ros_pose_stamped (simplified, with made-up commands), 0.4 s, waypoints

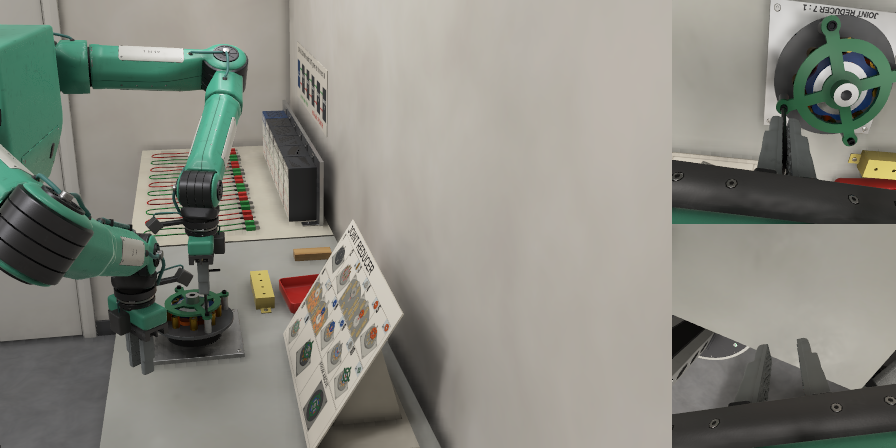R 348 -239 121, -1 1 -100, 70 -72 -1, 26. L 436 -10 154, -1 0 -100, -5 100 0, 5. Base. Camera 609 -1414 843, 6 93 -37, 100 -6 1
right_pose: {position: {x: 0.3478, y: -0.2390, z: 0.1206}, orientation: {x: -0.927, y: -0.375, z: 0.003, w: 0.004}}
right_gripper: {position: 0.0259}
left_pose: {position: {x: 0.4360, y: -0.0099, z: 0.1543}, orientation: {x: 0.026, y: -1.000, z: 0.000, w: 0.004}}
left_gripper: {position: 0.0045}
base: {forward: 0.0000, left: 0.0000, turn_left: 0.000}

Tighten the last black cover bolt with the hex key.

right_pose: {position: {x: 0.3476, y: -0.2390, z: 0.1205}, orientation: {x: -0.927, y: -0.375, z: 0.003, w: 0.004}}
left_pose: {position: {x: 0.4374, y: -0.0119, z: 0.1543}, orientation: {x: 0.485, y: -0.874, z: 0.001, w: 0.004}}
left_gripper: {position: 0.0003}
base: {forward: 0.0000, left: 0.0001, turn_left: 0.000}
